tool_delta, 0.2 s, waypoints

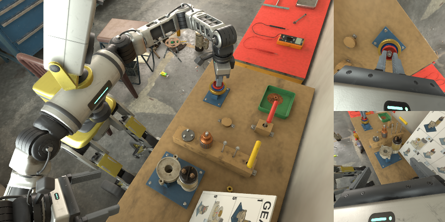R -212 515 127, 72 58 38, 60 -25 -76, 110. L 137 640 570, 0 100 0, 1 0 100, 17. Base. Camera 731, -9 82 56, 99 11 0

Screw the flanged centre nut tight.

R500500500 L500500500500500445500 B500500500
